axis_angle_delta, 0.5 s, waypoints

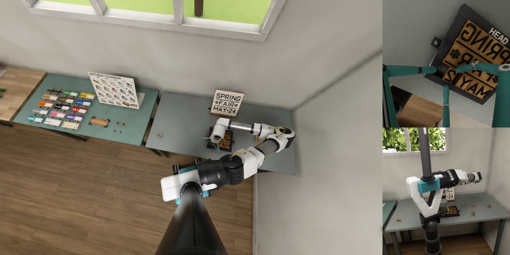R 258 -271 24, -1 -2 -100, -41 -91 2, 52, tips 0 -33 174, 28 16 174, -28 16 174. Base. Camera 31 -24 1120, 35 -8 -93, -24 -97 0

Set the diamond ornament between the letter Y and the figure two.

position: 2.7 5.8 2.5; rotation: 0.01 -0.01 -1.00 13.0; gripper: 5.8; thumb: 0.0 -0.3 0.6; index: 0.2 0.2 0.6; middle: -0.3 0.2 0.6
base: 0.0 -0.1 0.0
